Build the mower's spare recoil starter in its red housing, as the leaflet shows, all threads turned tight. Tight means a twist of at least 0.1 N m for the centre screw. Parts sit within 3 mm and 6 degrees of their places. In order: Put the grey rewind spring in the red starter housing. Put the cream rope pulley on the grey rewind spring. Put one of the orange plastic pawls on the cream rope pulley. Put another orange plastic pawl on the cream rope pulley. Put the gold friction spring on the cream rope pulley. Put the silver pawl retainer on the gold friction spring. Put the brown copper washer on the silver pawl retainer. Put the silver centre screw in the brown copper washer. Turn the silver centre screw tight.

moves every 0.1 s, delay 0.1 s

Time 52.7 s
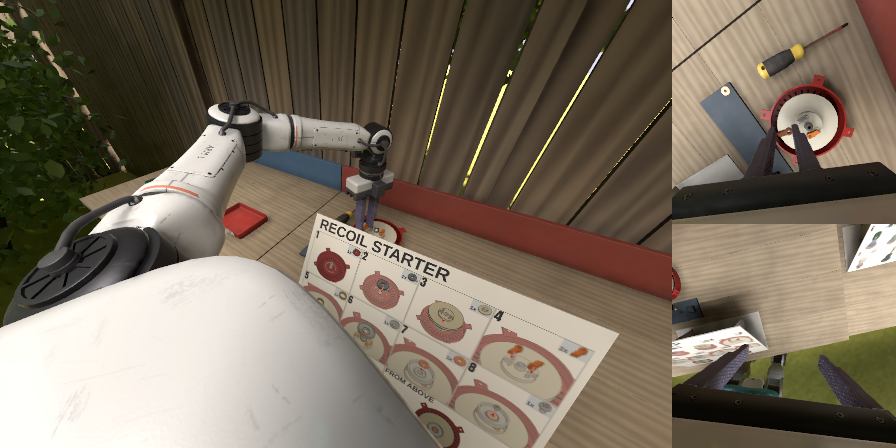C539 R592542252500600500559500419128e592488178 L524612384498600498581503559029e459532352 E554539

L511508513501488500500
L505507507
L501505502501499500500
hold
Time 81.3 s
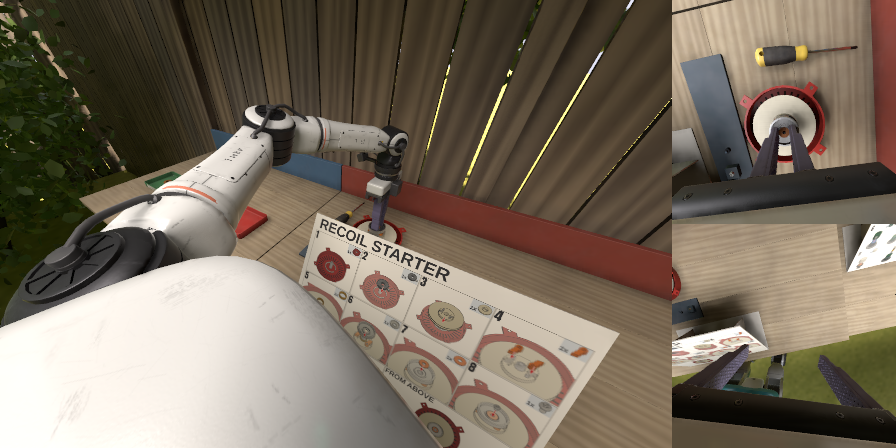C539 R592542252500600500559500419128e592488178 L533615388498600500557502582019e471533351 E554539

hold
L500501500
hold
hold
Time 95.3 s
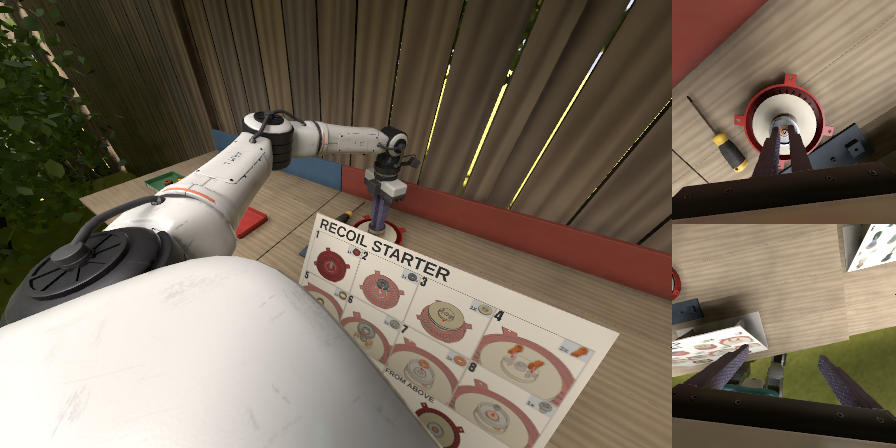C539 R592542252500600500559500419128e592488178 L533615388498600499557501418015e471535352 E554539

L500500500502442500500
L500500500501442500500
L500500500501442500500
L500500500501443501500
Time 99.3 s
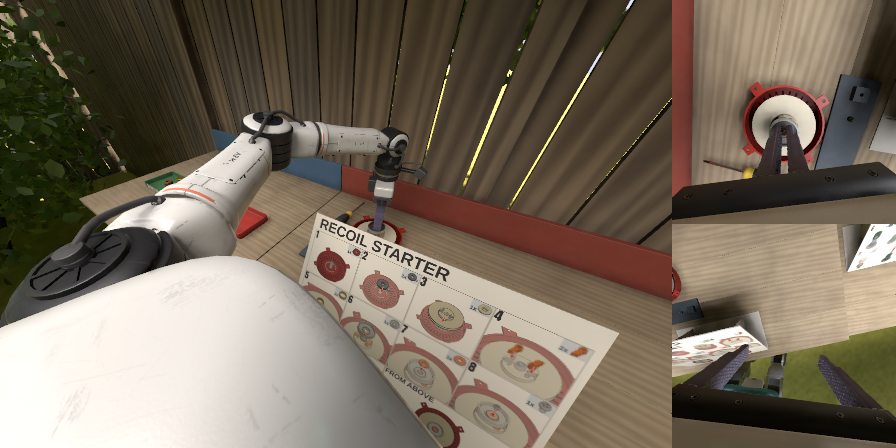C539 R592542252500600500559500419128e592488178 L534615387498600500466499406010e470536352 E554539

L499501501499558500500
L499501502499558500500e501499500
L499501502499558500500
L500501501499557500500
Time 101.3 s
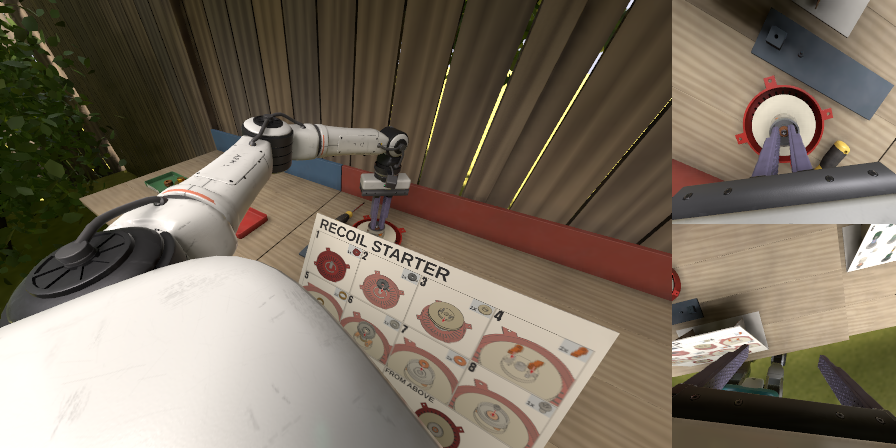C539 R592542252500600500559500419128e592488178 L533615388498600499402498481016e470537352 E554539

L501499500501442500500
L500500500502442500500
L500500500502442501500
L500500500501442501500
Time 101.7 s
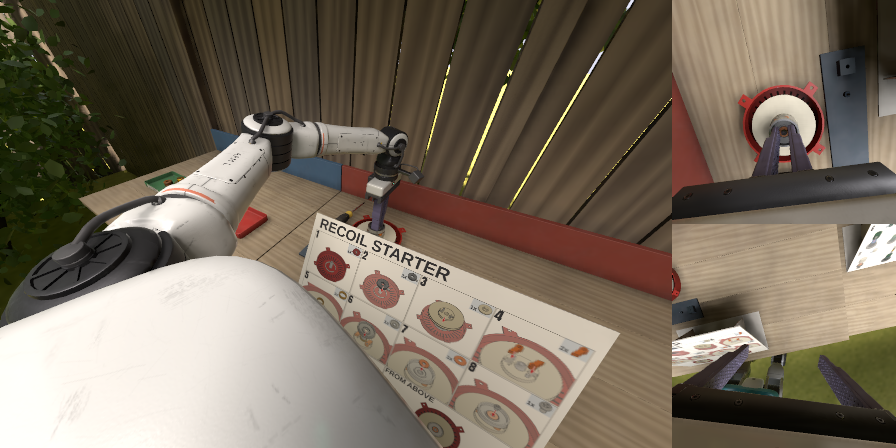C539 R592541252500600500559500419128e592488178 L533615388498600500452499412016e470536352 E554539

L500500500501443500500e502495500
L500500500501443500500
L500500500501442500500
L500500500502442500500
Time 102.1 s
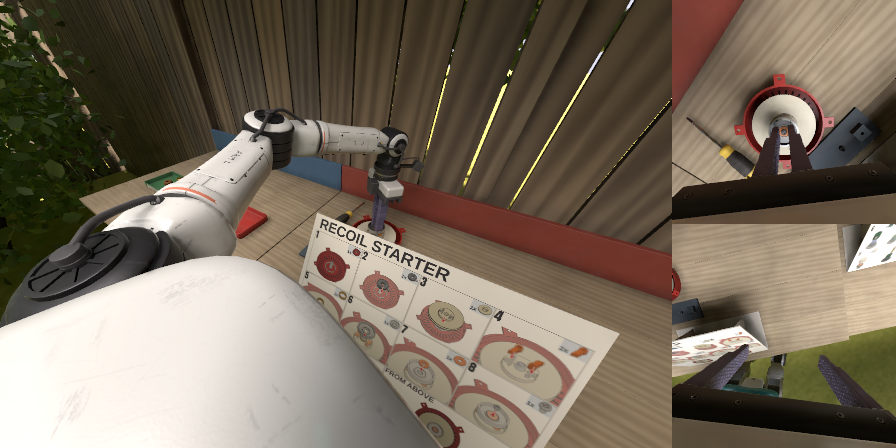C539 R592542252500600500559500419128e592488178 L533615388498600499537500407016e471535352 E554539

L500500500502442501500
L500500500501442501500
L500500500501443500500
L500500500502443500500
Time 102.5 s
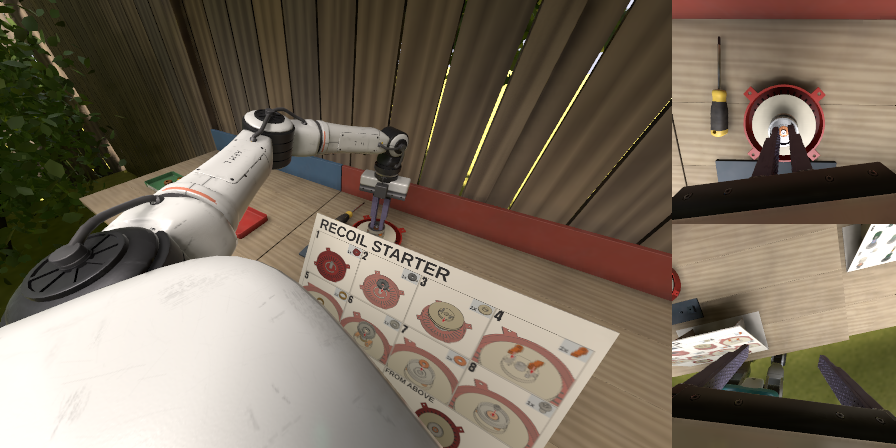C539 R592542252500600500559500419128e592488178 L533615388498600499595502470016e471534352 E554539

L500500500502442500500e501495500
L500500500501442500500
L500500499501442500500
L500500500501442501500
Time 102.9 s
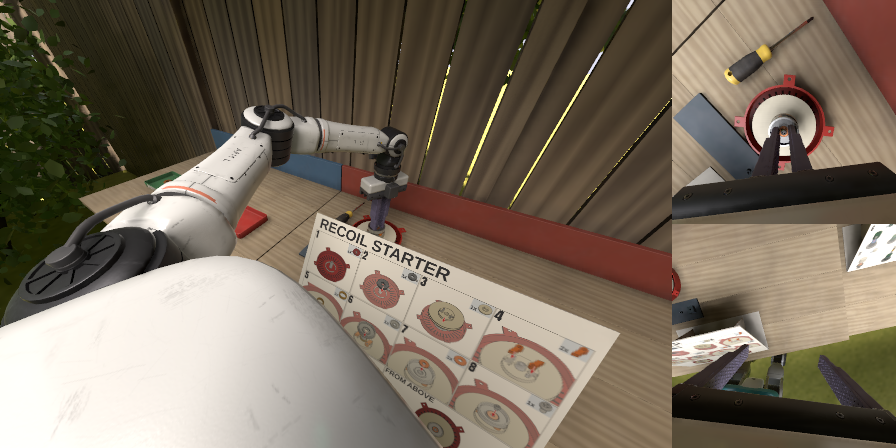C539 R592541252500600500559500419128e592488178 L533615388498600500584502555016e470533352 E554539

L500500500501443501500
L500500500501443500500
L500500500501446500500
L500500500500466500500
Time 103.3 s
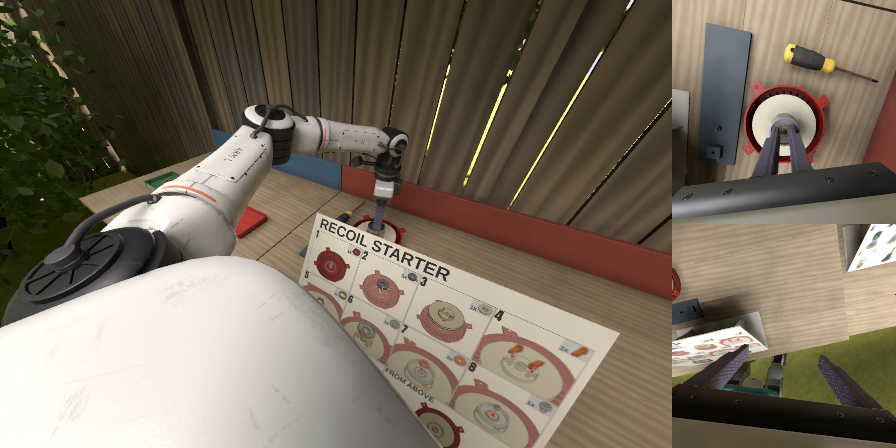C539 R592541252500600500559500419128e592488178 L533615388498600500511501599016e471533351 E554539

hold
hold
hold
L500500500500500500484
hold
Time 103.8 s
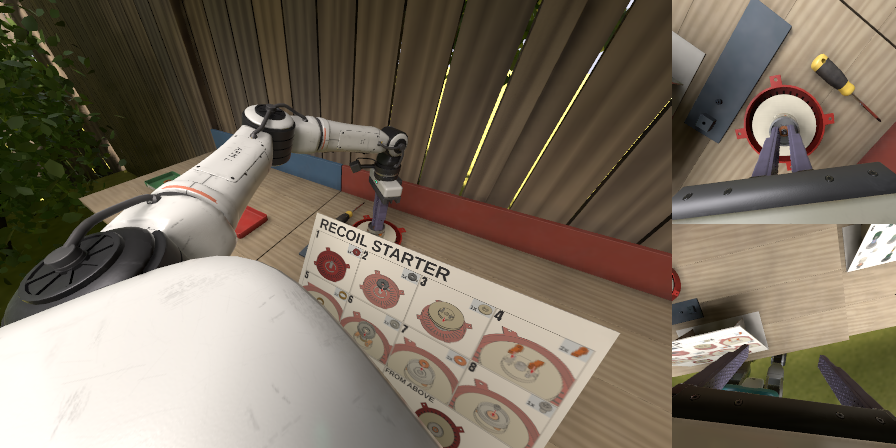C539 R592541252500600500559500419128e592488178 L533615388498600499481501598016e471533351 E554539

hold
hold
hold
hold
L500500500500513500500e501498500
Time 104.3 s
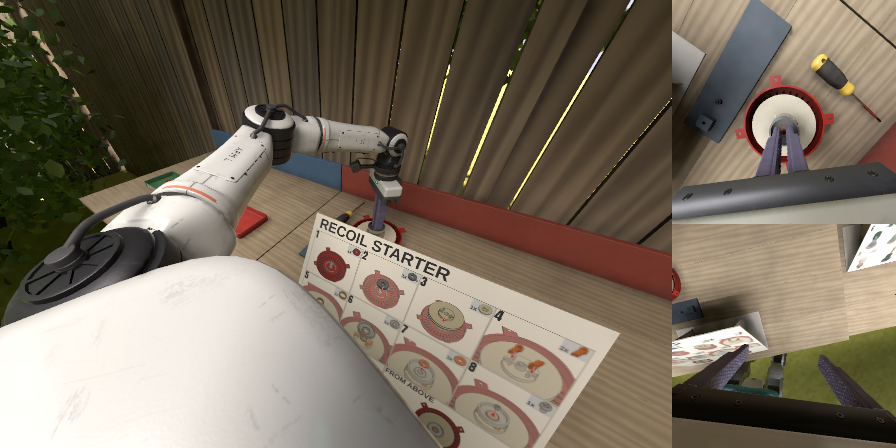C539 R592541252500600500559500419128e592488178 L533615388498600499481501598009e471533351 E554539

L500500500500537500500
L500500500499553500500
L500500500499557500500
L500500500498557500500
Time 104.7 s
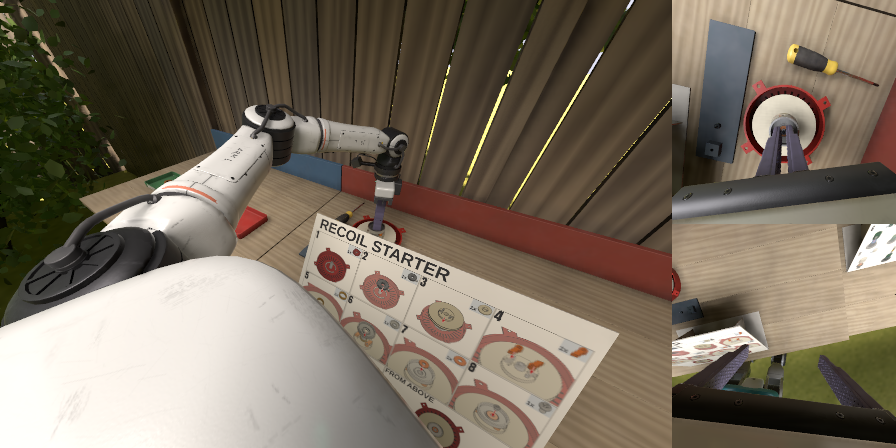C539 R592542252500600500559500419128e592488178 L533615388498600500529501596009e471533351 E554539

L500500500498557499500
L500500500499558499500e498498500
L500500500499558499500
L500500500499558500500
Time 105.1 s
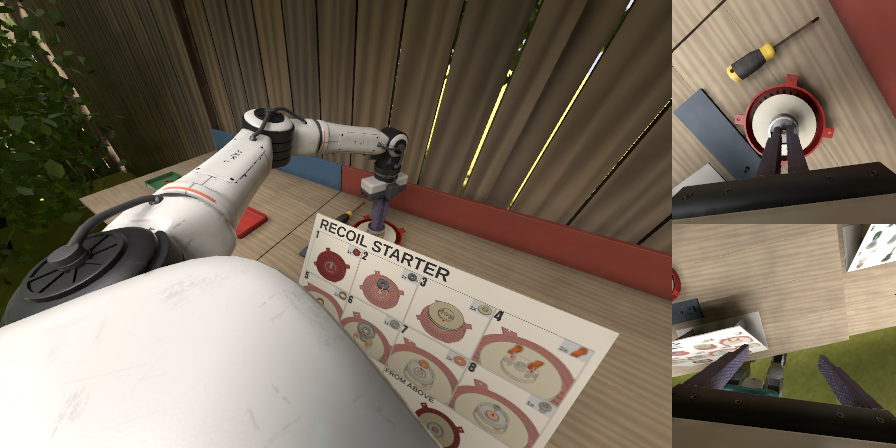C539 R592542252500600500559500419128e592488178 L533615387498600499592502539009e471534352 E554539

L500500500499558500500
L500500500499558499500
L501500500498557499500
L501500500498557500500
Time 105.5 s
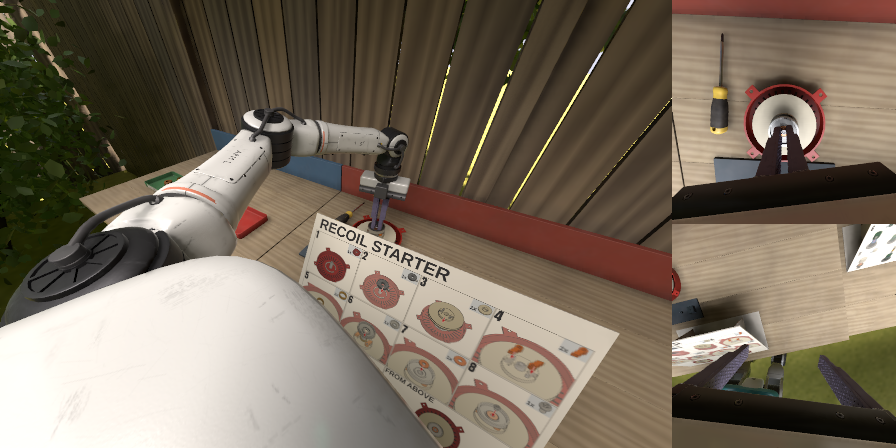C539 R592542252500600500559500419128e592488178 L533615387498600500588502453009e470535352 E554539

L501500500499558500500
L501500500499558499500e498500500
L501500500498558499500
L501500500498558499500
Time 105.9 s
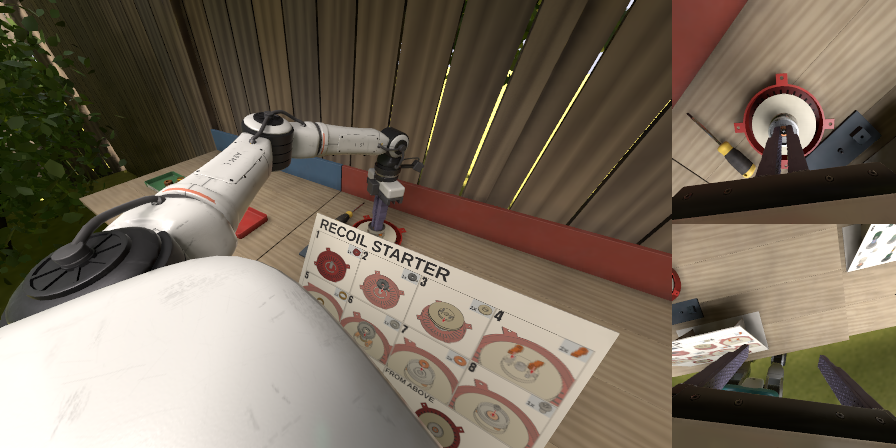C539 R592542252500600500559500419128e592488178 L533615388497600500520501402009e470535352 E554539

L500500500498558500500
L500500500498558500500
L500500500498557500500e500498499
L500500499498557499500
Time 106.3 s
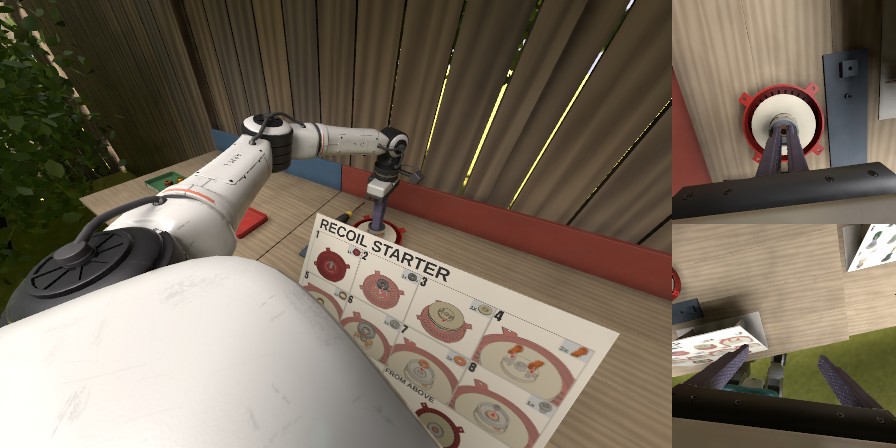C539 R592542252500600500559500419128e592488178 L533615388498600500437498423009e470537352 E554539

L500500499499558500500
L500500499499558500500
L500500499498558500500
L500500499498558500500
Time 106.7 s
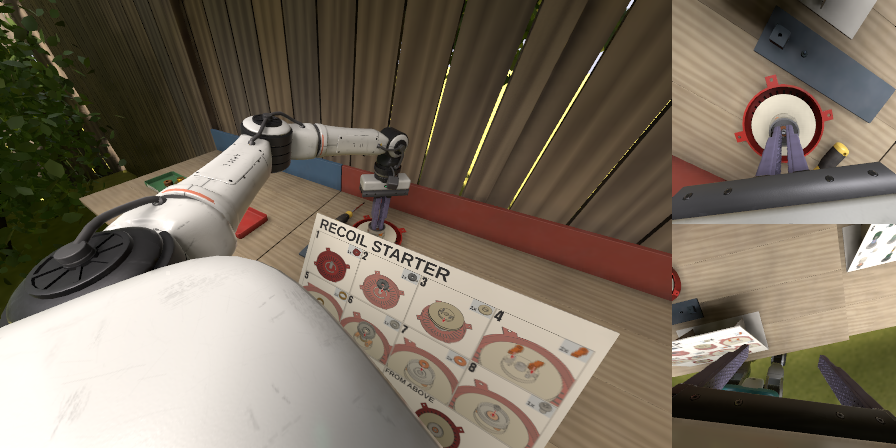C539 R592542252500600500559500419128e592488178 L533615388498600500400498499009e470537352 E554539

L500500500498558500500
L499500500499544500510
L499500500500521500506
hold
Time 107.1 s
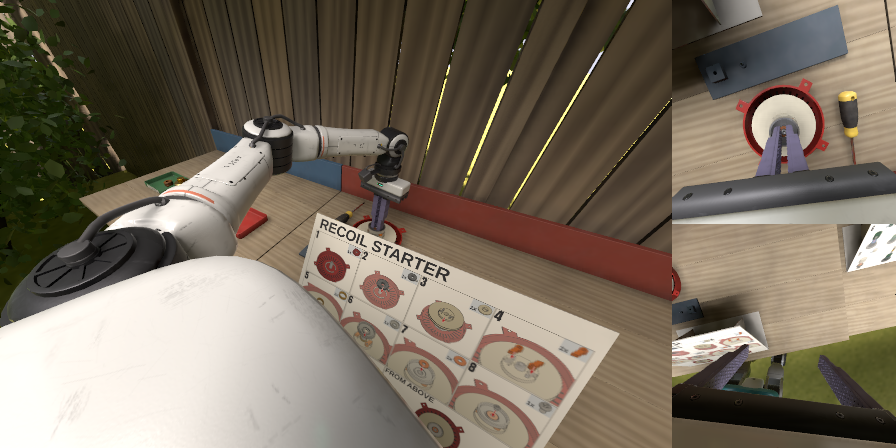C539 R592542252500600500559500419128e592488178 L533616388498600499430499572009e470538352 E554539

hold
hold
hold
L501499500500487500500e501495499
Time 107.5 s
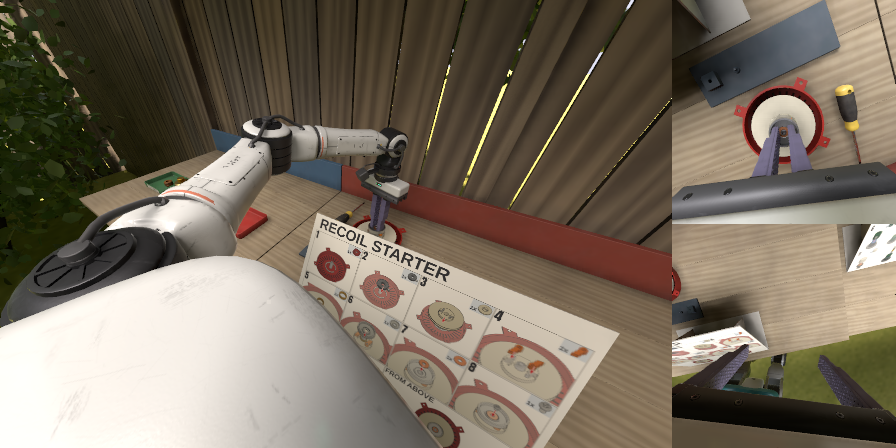C539 R592542252500600500559500419128e592488178 L533616388498600500434499575015e470538352 E554539

L501499500501463500500
L500499500501447500500
L500500500501443500500
L500501500501443500500
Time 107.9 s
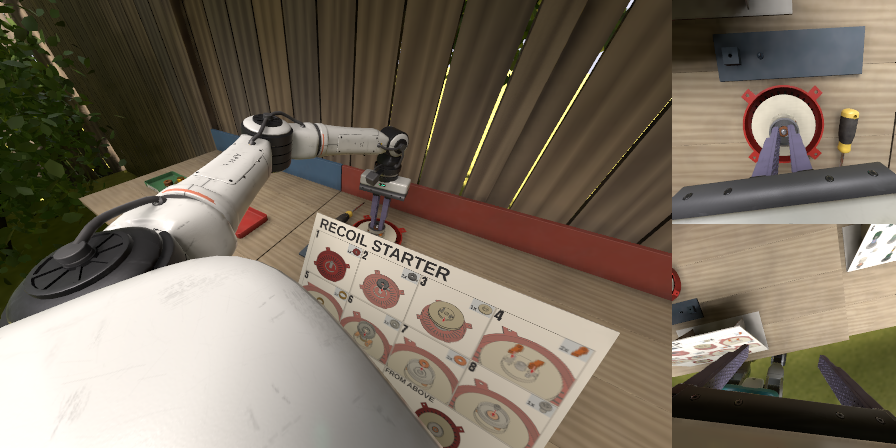C539 R592541252500600500559500419128e592488178 L533615388498600500407498536015e470536352 E554539

L500501500501442500500
L500500500501442500500
L500500500501442501500e501497499
L500500500501442501500
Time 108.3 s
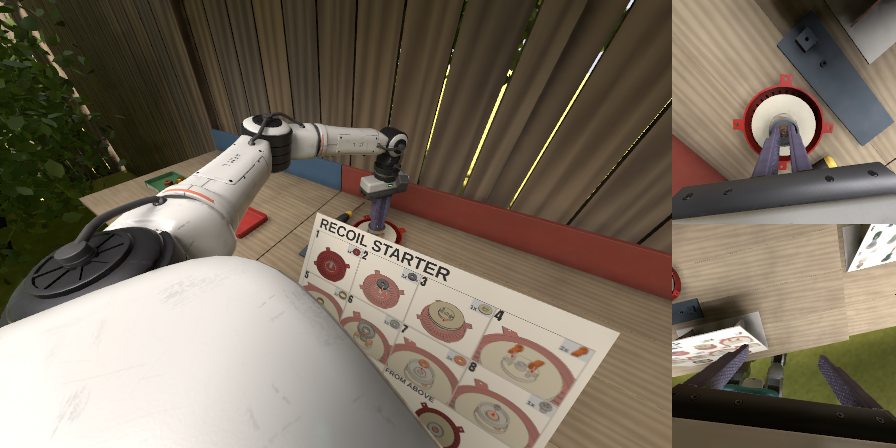C539 R592541252500600500559500419128e592488178 L533615388498600499413498451015e470537352 E554539

L501499500502443500500
L500500500502443500500
L499500500501442500500
L500500500501442500500e502495500
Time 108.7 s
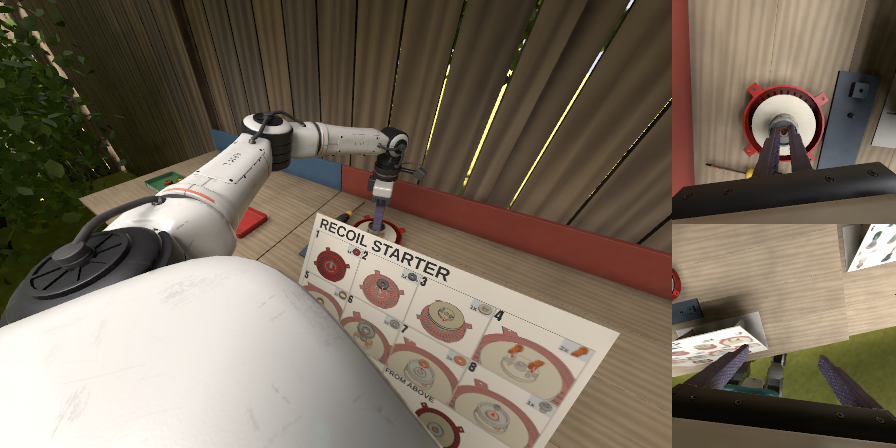C539 R592541252500600500559500419128e592488178 L533615387498600500483499402015e470536352 E554539

L500500500501442500500
L500500500501442500500
L500500500501443501500
L500500500501443501500
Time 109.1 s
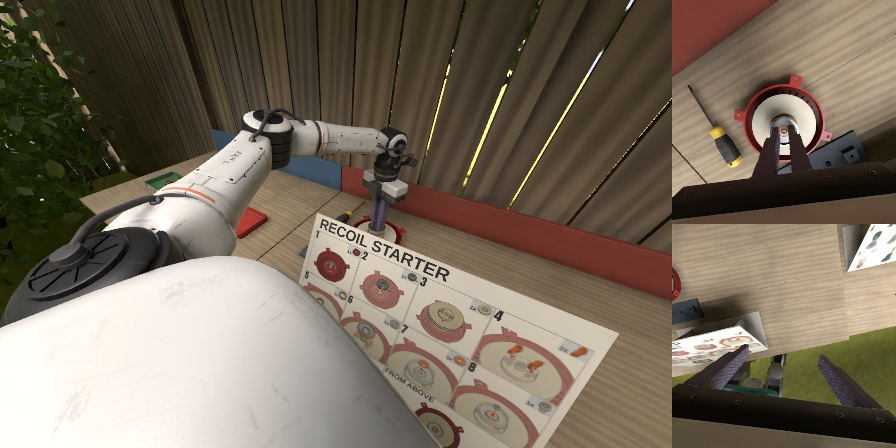C539 R592542252500600500559500419128e592488178 L533615388498600499565501424015e470535352 E554539

L500500500502442501500
L500500500502442500500
L501500500502442500500e502496500
L500500500501442500500
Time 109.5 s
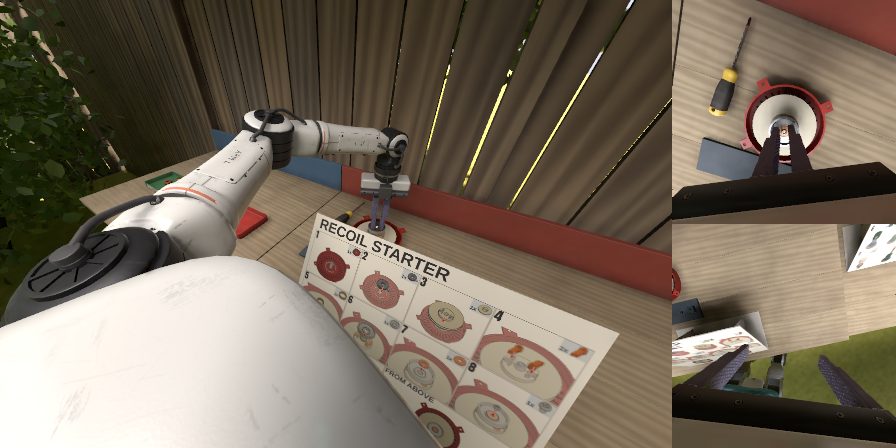C539 R592542252500600500559500419128e592488178 L533616387498600500600502502015e470535352 E554539

L500499500501443500500
L499500500501443501500
L500500500501442501500
L501500500501442500500
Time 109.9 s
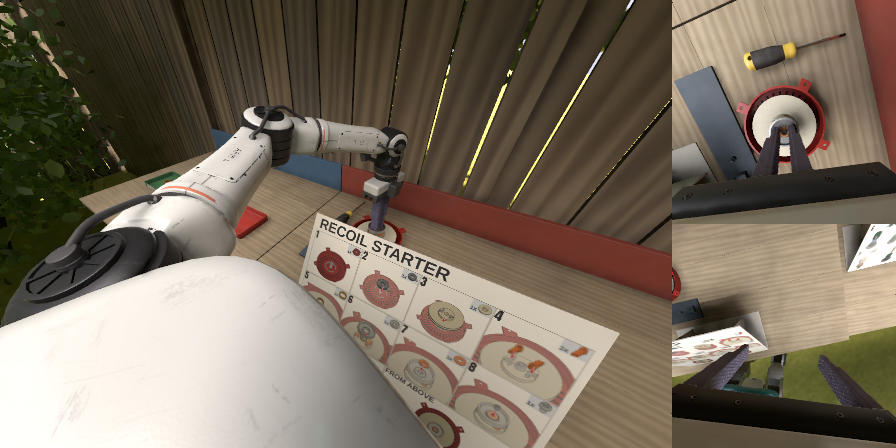C539 R592541252500600500559500419128e592488178 L533615388498600500562502579015e471533351 E554539

L500500500501442500500e500494499
L499500500501455500500
L501500500501479500500
L500500500
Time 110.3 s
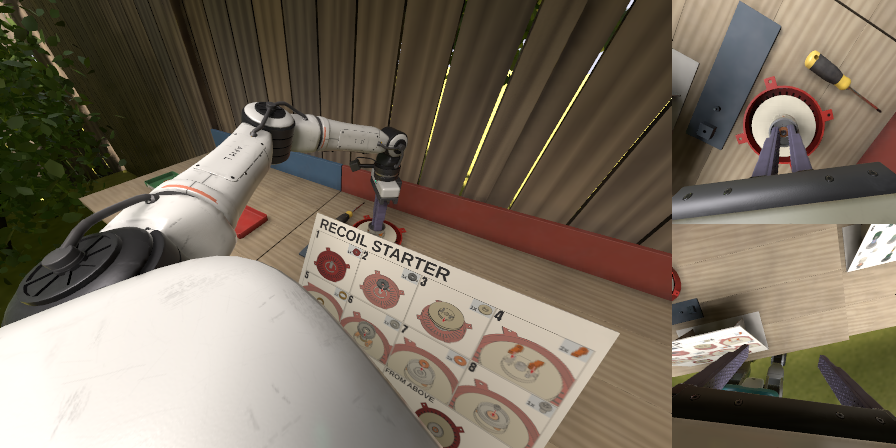C539 R592541252500600500559500419128e592488178 L533615388498600500486500599015e471532351 E554539

hold
hold
hold
L500500500499500500485
hold
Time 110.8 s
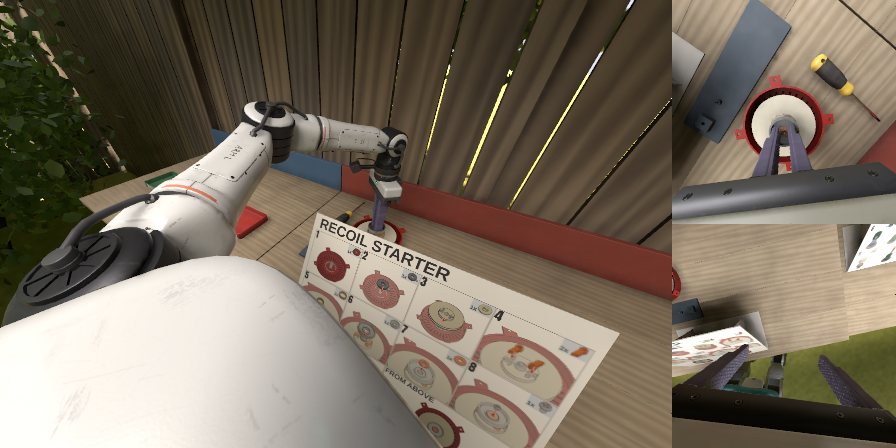C539 R592541252500600500559500419128e592488178 L533615388498600500482500598015e471532351 E554539

hold
hold
hold
hold
L500500500500513500500
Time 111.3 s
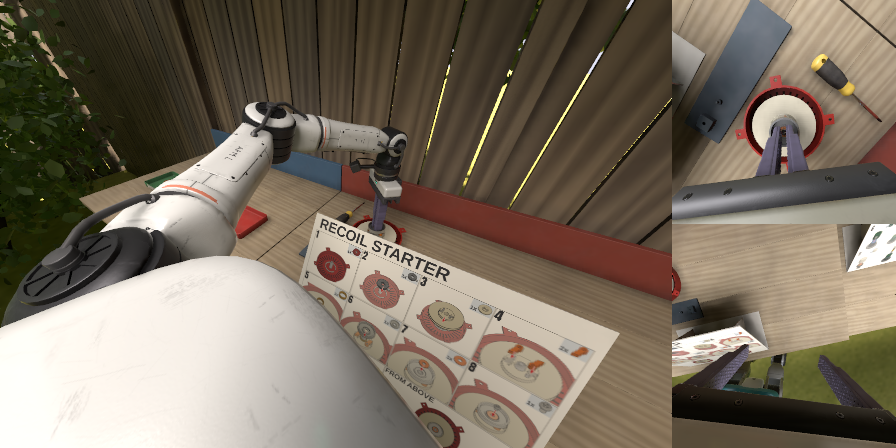C539 R592541252500600500559500419128e592488178 L533615388498600499482501598009e471532351 E554539

L500500500500537500500
L500500500499553500500
L500500500499557500500
L500500500499557499500
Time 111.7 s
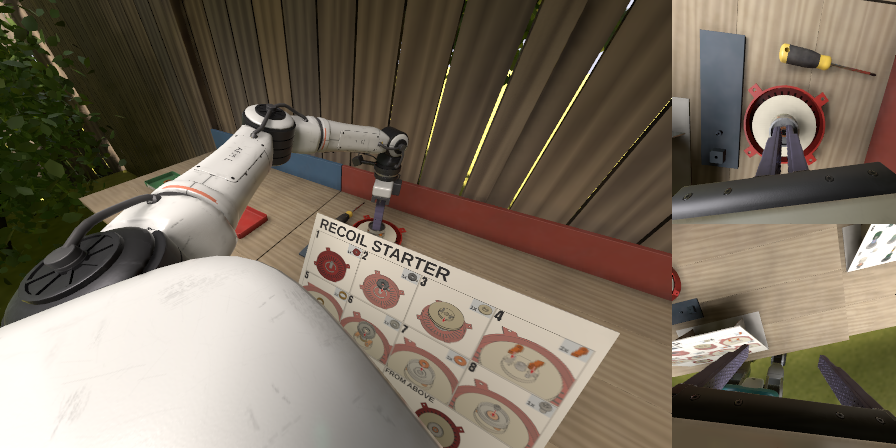C539 R592541252500600500559500419128e592488178 L533615388498600500539501592009e471533351 E554539

L500500500498558499500
L500500500498558500500
L500500500499558500500
L500500500499558500500e501500500
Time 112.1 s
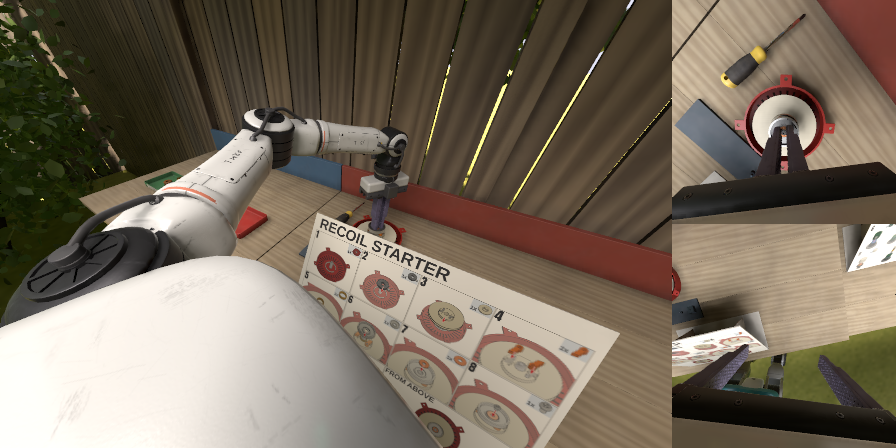C539 R592541252500600500559500419128e592488178 L533615388498600499596502528009e471534352 E554539

L500500500499557500500
L500500500499557499500
L500500500498558499500
L500500500498558500500
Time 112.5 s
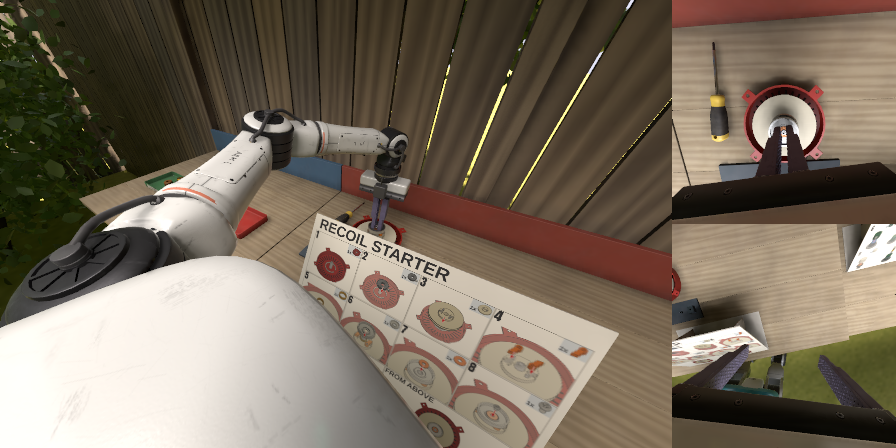C539 R592542252500600500559500419128e592488178 L533616388498600500583501444009e470535352 E554539

L500500500499558500500e501500500
L499500500499558499500
L499500500498558499500
L499500500498558500500
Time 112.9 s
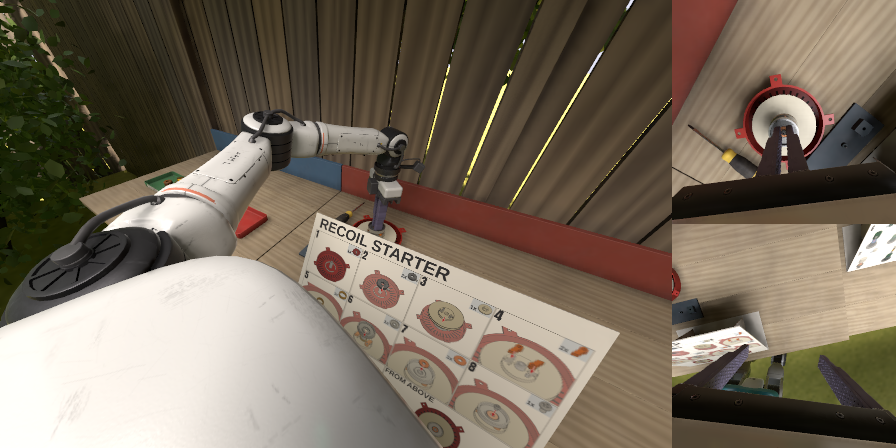C539 R592541252500600500559500419128e592488178 L533615388498600500509500400009e470535352 E554539

L499500500499557500500
L500500500499557500500e502499500
L500500500499558500500
L500500500499558500500
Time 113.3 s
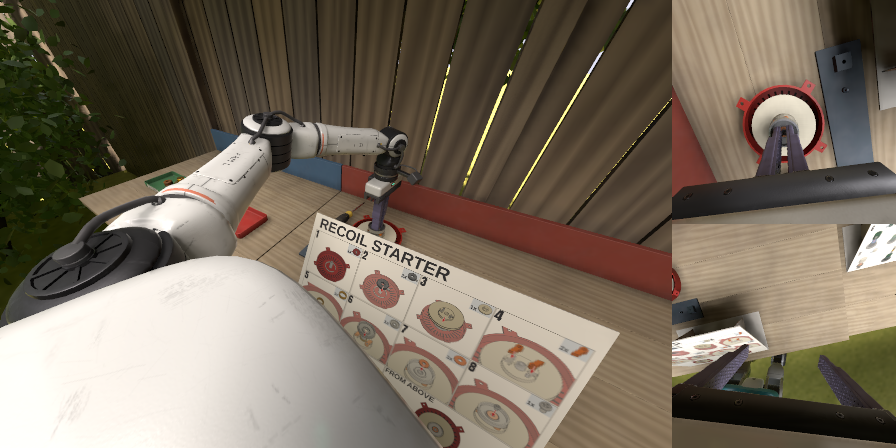C539 R592541252500600500559500419128e592488178 L533615388498600500429498430009e470536352 E554539

L500500500498558500500
L500500500498558500500
L500500500499558500500
L500500500499558500500e499498499
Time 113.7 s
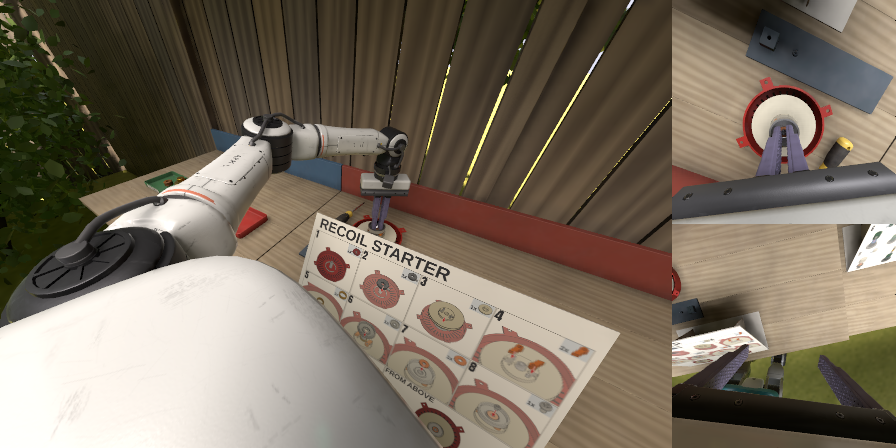C539 R592541252500600500559500419128e592488178 L533615387498600499401498511009e470537352 E554539

L500499500499558500500
L500499500499544500510
L500499500499521500506
hold
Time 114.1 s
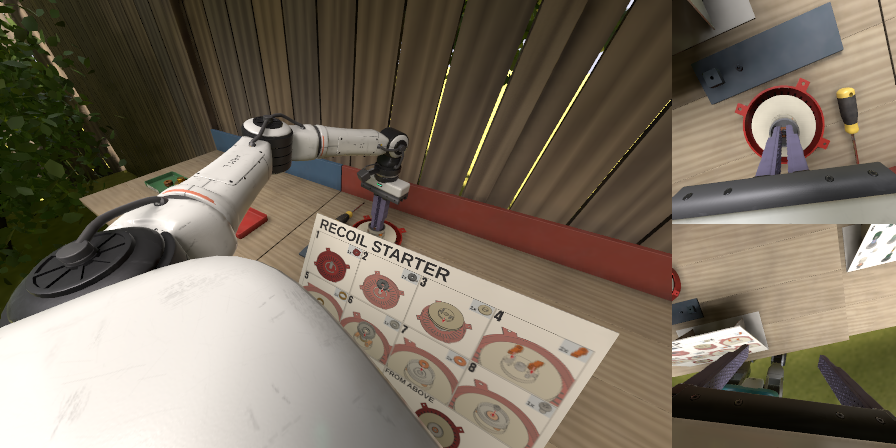C539 R592542252500600500559500419128e592488178 L533616387497600499433499574009e470537352 E554539

hold
hold
hold
L500500500500488500500
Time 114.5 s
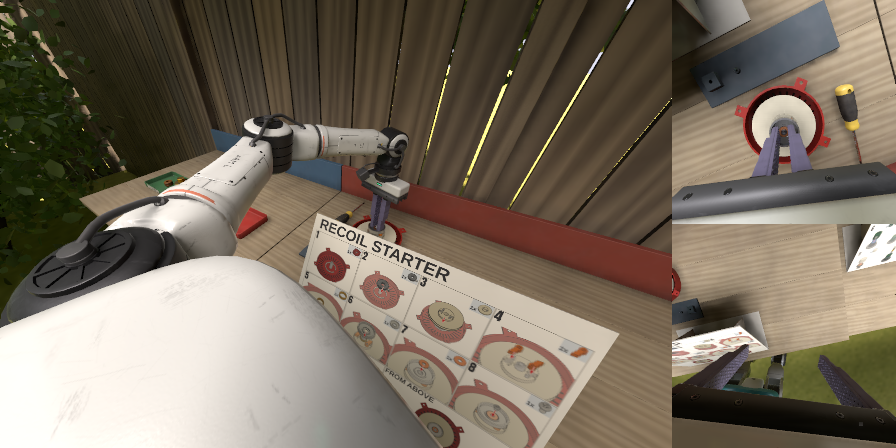C539 R592542252500600500559500419128e592488178 L533615388497600499434499575015e470537352 E554539

L500500500501467500500
L500500500501452500500
L500500500501448500500
L500501500501447500500
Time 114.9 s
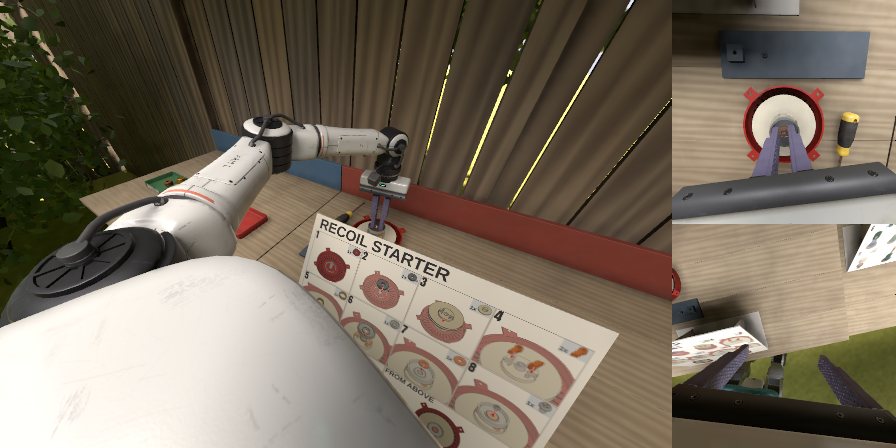C539 R592542252500600500559500419128e592488178 L533615388498600499405498531015e470537352 E554539

L500500500501447501500e501496499
L499500500501447501500
L500500500502447500500
L500500500502448500500
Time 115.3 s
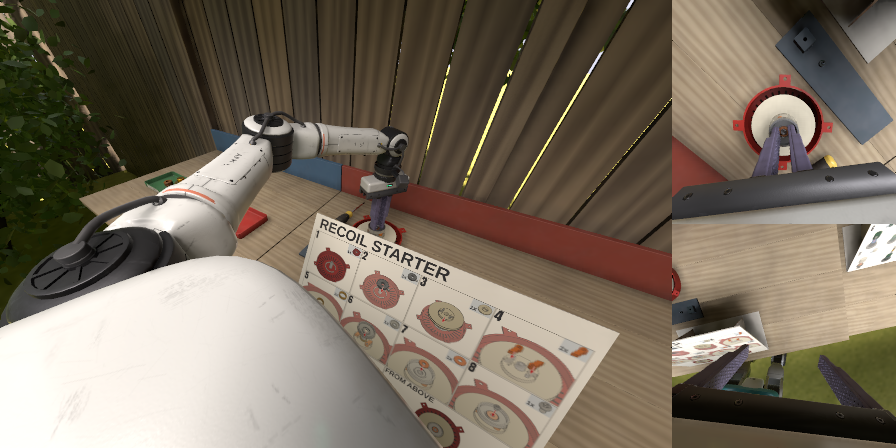C539 R592542252500600500559500419128e592488178 L533615388498600499412497453015e470536352 E554539

L500500500501448500500
L501500500501447500500
L501500500501447500500e502497500
L500500500501448500500
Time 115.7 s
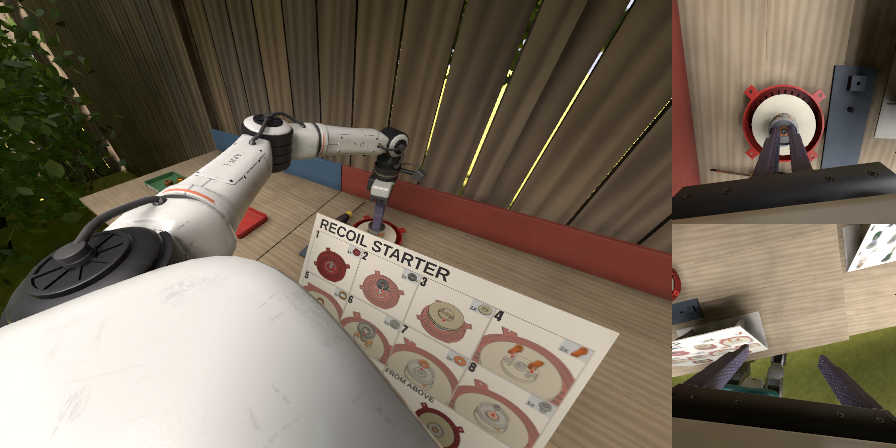C539 R592542252500600500559500419128e592488178 L533615388498600500473499404015e470536352 E554539

L500500500501448500500
L499500500501447500500
L500500500501447500500
L500500500501447501500e502495499
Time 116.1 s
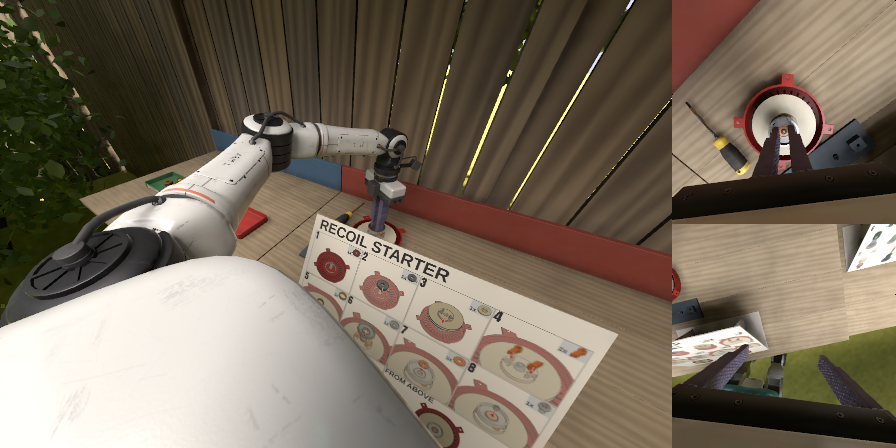C539 R592542252500600500559500419128e592489178 L533616388498600499551500414015e470536352 E554539

L500500500501447501500
L500499500502448500500
L500500500502448500500
L500500500501459500500
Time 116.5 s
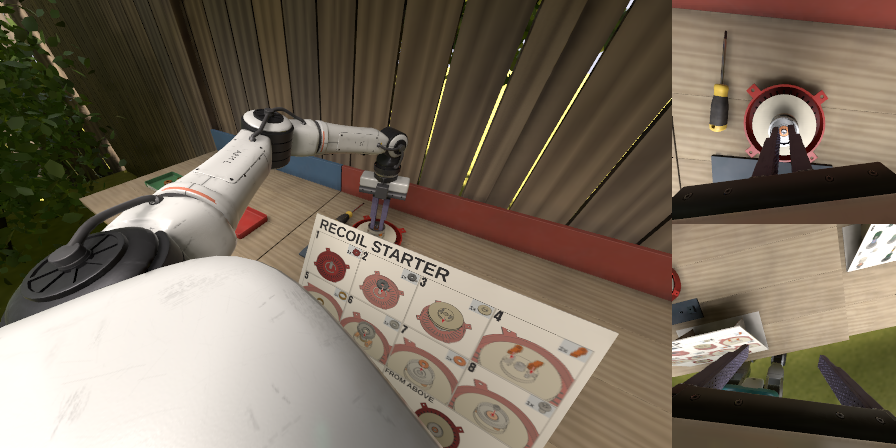C539 R592542252500600500559500419128e592488178 L533615388498600500597502477015e470534352 E554539

L500500500500481500500
L500500500
hold
L500500500500500500500
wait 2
L500501500
